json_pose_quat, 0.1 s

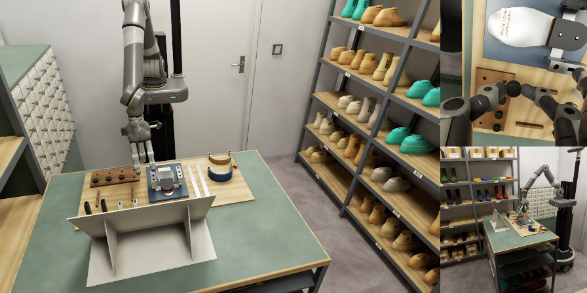R 543 -103 140, 0 0 -100, 99 13 0, 19, tips 0 -22 175, 30 94 176, 0 20 177, -30 95 176. Base. Camera 1594 -71 858, -80 25 -55, 27 96 4
{"arm": {"position": [0.543, -0.103, 0.140], "rotation": [0.002, 0.661, 0.750, 0.001], "gripper": 0.019, "thumb": [0.000, -0.022, 0.175], "index": [0.030, 0.094, 0.176], "middle": [0.000, 0.020, 0.177], "ring": [-0.030, 0.095, 0.176]}, "base": [0.000, 0.000, 0.000]}

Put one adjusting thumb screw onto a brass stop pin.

{"arm": {"position": [0.551, -0.083, 0.142], "rotation": [-0.002, 0.498, 0.867, 0.000], "gripper": 0.005, "thumb": [0.000, -0.017, 0.173], "middle": [0.000, 0.010, 0.174]}}
